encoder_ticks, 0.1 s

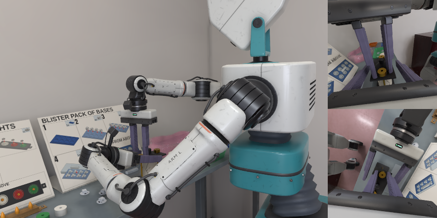R joints 87 -1 -79 69 -97 99 153, 486 51 125, 0 0 -100, 100 9 0, 33. L joints 39 26 -34 77 -67 79 -78, 479 14 107, -16 -95 -26, -99 17 0, 99. Torso joints 368. Base. Camera -132 840 439, 54 -83 -15, -84 -54 -4
3035,2040,1150,2830,943,3176,3790,33,2493,2343,1656,2919,1282,2950,1165,99,368,0,0,2048

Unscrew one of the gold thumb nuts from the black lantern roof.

3035,2040,1150,2830,943,3177,3790,33,2493,2343,1656,2919,1282,2950,1165,59,368,0,0,2048
